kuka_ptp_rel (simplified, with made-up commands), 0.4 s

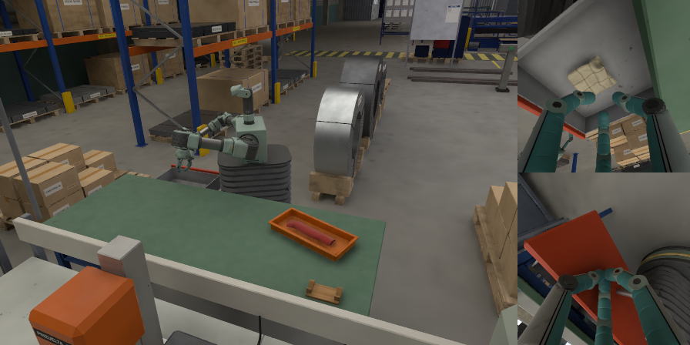R joints 70 71 -97 90 -69 46 -19, 497 -365 735, 31 56 -77, -94 8 -32, 0, tips 0 -6 145, 7 4 147, -5 5 147. L joints 107 13 -105 109 -114 81 136, 459 -32 895, 21 -12 -97, 47 88 0, 30, tips 0 23 147, 20 -12 147, -20 -11 147. Torso joints 270. Base. Camera 118 2013 1814, -6 -90 -43, -100 9 -3

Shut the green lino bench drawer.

R: PTP_REL {A1 4.41, A2 -8.11, A3 -4.26, A4 0.27, A5 -4.88, A6 -4.84, A7 12.86}
R: GRIP(34.2)
R: SET_thumb({thumb_x 0.0, thumb_y 21.4, thumb_z -16.3})
R: SET_index({index_x -26.3, index_y -15.4, index_z -26.2})
R: SET_middle({middle_x 26.3, middle_y -15.4, middle_z -27.3})
L: PTP_REL {A1 0.03, A2 0.16, A3 0.02, A4 0.01, A5 0.09, A6 -0.03, A7 -0.15}
SET_base({forward -0.1, left -0.1, turn_left 0.06})
